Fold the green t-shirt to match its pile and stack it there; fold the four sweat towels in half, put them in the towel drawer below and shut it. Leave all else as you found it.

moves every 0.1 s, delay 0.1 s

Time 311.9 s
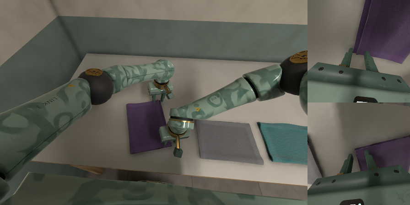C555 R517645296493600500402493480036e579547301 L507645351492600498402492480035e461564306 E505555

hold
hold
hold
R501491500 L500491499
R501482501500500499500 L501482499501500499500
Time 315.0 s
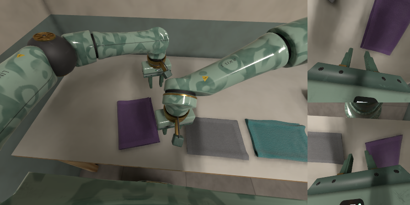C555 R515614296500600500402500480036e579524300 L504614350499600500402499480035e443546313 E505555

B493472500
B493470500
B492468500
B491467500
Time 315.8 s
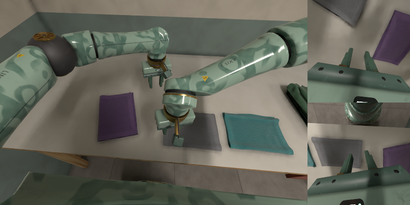C555 R515614296500600500402500480036e578524301 L504614350499600500402499480035e442546313 E505555

B489458500
B489457500
B489456500
B488454500
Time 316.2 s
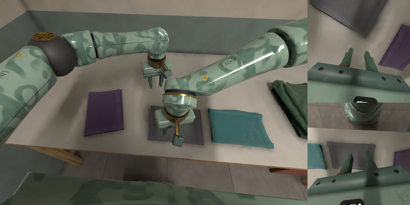C555 R515614296500600500402500480036e578524301 L504614350499600500402499480035e442546313 E505555

B488452500
B488452500
B487451500
B487449500
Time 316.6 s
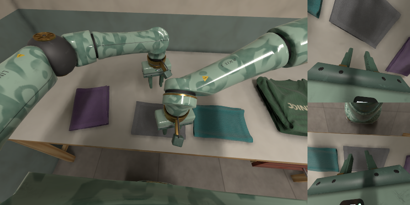C555 R515614296500600500402500480036e578524301 L504614350499600500402499480035e442546314 E505555

B487448500
B487448499
B486447499
B486446500
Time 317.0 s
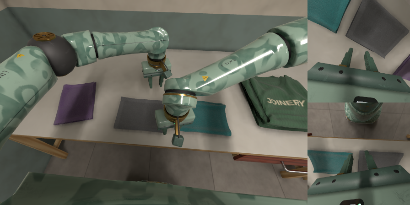C555 R515614296500600500402500480036e581524300 L504614350499600500402499480035e445546312 E505555

B486445500
B486444500
B486444500
B486444500
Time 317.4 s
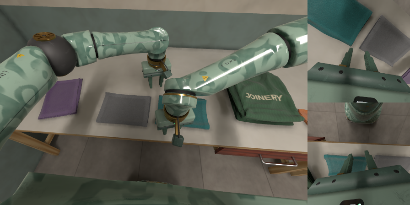C555 R515614296500600500402500480036e578524301 L504614350499600500402499480035e442546313 E505555

B485444500
B485443500
B485443500
B486443500
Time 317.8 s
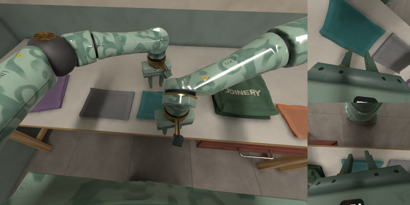C555 R515614296500600500402500480036e578524301 L504614350499600500402499480035e442546313 E505555

B486442500
B485442500
B485443500
B485444500
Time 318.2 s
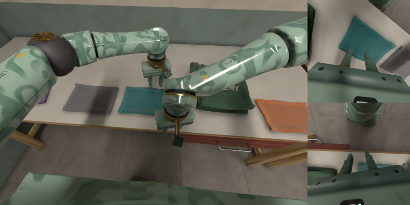C555 R515614296500600500402500480036e578524301 L504614350499600500402499480035e442546313 E505555

B486444500
B486444500
B486444499
B486445499
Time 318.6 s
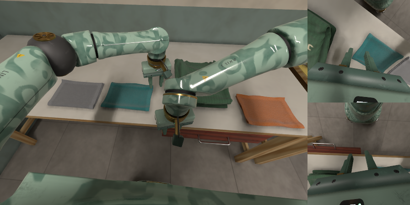C555 R515614296500600500402500480036e578524301 L504614350499600500402499480035e442546313 E505555

B486445500
B486446500
B486447500
B487448500
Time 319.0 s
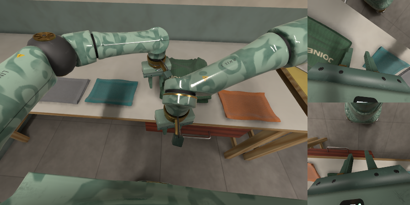C555 R515614296500600500402500480036e578524301 L504614350499600500402499480035e442546313 E505555

B487449500
B487450500
B487451500
B488452500
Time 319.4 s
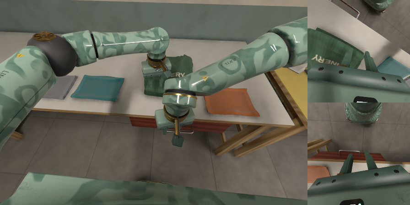C555 R515614296500600500402500480036e581524300 L504614350499600500402499480035e445546312 E505555

B488453500
B488454500
B489456500
B490458500
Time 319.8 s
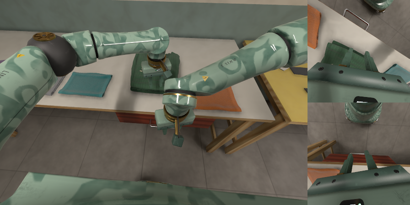C555 R515614296500600500402500480036e578524301 L504614350499600500402499480035e442546313 E505555

B490459500
L500500500 B490460500
B490462500
B490464500
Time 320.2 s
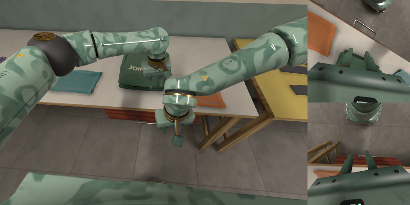C555 R515614296500600500402500480036e580524300 L504614350499600500402499480035e444546312 E505555

B491466500
B492467500
B492469500
B492471500
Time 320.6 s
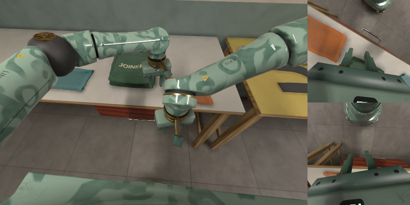C555 R515614296500600500402500480036e578524301 L504614350499600500402499480035e442546313 E505555

B493473499
L499499499500500499500 B494474499
B494477500
L500500500 B494479500
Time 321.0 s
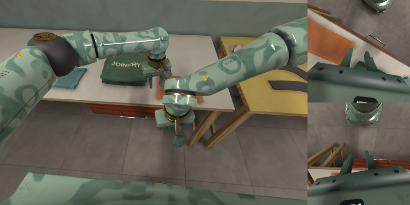C555 R515614296500600500402500480036e580524301 L504614350499600500402499480035e443546313 E505555

B495481500
B496483500
B496485500
B497487500
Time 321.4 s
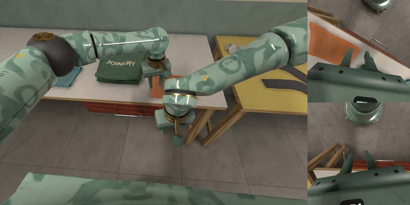C555 R515614296500600500402500480036e578524301 L504614350500600500402500480035e442546314 E505555

B497489500
B498491500
B498493500
B499496500
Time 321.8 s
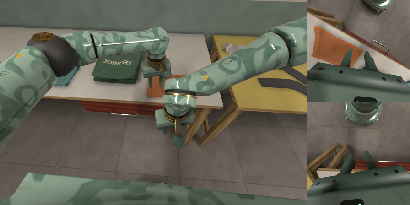C555 R515614296500600500402500480036e578524301 L504614350500600500402500480035e442546313 E505555

B500498500
hold
hold
hold
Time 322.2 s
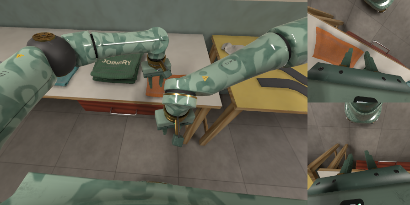C555 R515614296500600500402500480036e578524301 L504614350500600500402500480035e442546313 E505555

hold
E510500
E532500
E556500
E566500
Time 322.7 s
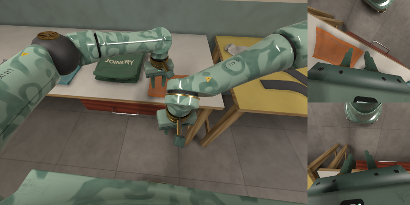C555 R518614296500600500401500484036e581524297 L509614350500600500401500484035e445546316 E507555

E554500
hold
hold
hold
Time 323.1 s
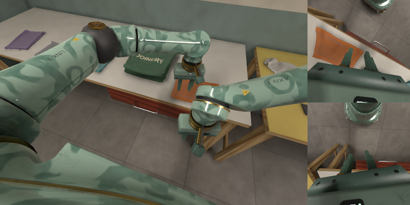C555 R533614290500600500400500508036e595524277 L537614344500600500400500508035e467546326 E521555

hold
hold
hold
R500499500500501500524 L499500499500501500509
R503498501500504500500 L495500500502504500500
